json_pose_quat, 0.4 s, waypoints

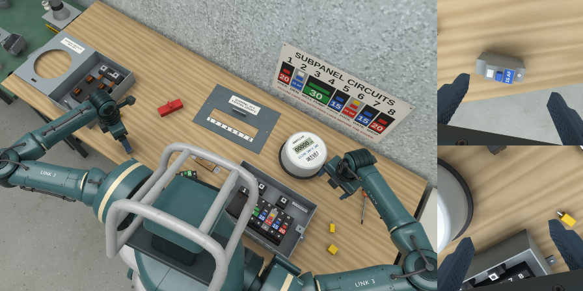R 462 -242 958, 0 1 -100, -32 -95 -1, 87. L 224 461 941, -1 0 -100, -41 -91 0, 92. Base. Camera -25 -105 1977, 36 22 -91, 55 -83 1
{"right": {"position": [0.462, -0.242, 0.958], "rotation": [0.003, -0.987, 0.163, 0.001], "gripper": 0.087}, "left": {"position": [0.224, 0.461, 0.941], "rotation": [0.001, 0.977, -0.212, -0.003], "gripper": 0.092}, "base": [0.000, 0.000, 0.000]}

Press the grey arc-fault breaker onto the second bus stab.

{"right": {"position": [0.462, -0.241, 0.958]}, "left": {"position": [0.221, 0.472, 0.921], "rotation": [0.001, 0.980, -0.200, -0.005]}}
